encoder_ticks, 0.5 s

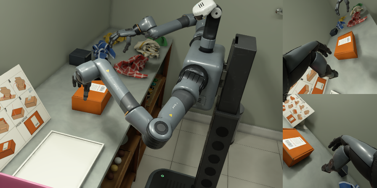R joints 58 105 -59 140 56 -30 54, 542 -194 1041, 31 15 -94, 85 41 34, 67, tips 17 5 124, 27 89 124, 6 88 124, -16 89 121. L joints 12 72 8 119 101 -69 -22, 526 282 1011, 13 -18 -98, -57 79 -22, 67, tips 17 -5 124, 27 -89 125, 6 -88 125, -16 -89 121. Torso joints 587. Base. Camera 6 1368 1723, 20 -84 -51, -95 -29 11
2710,3244,1377,3636,2684,1708,2659,67,17,5,124,27,89,124,6,88,124,-16,89,121,2182,2862,2140,3397,3199,1262,1794,67,17,-5,124,27,-89,125,6,-88,125,-16,-89,121,587,0,0,2048

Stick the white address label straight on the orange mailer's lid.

2712,3247,1379,3636,2694,1707,2653,67,17,5,124,27,89,124,6,89,124,-16,89,121,2183,2863,2140,3396,3201,1260,1795,67,17,-5,124,28,-89,125,6,-88,125,-17,-89,121,587,0,0,2048
